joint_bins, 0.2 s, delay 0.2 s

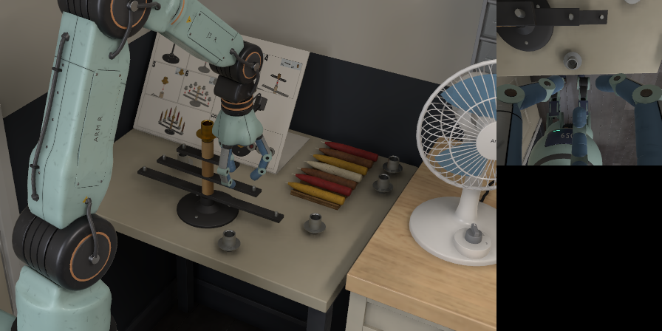R joints 10 4 117 2 46 110, 386 -69 191, 5 -2 -100, -51 -86 -1, 43, tips 0 -29 147, 26 15 146, -25 15 146. Torso joints 222. Base. Camera -716 -675 1039, 74 39 -55, 48 -88 2

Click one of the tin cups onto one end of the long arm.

125 143 132 128 111 129 78 128 128 128 128 128 128 128 128 128 128 128 128 128
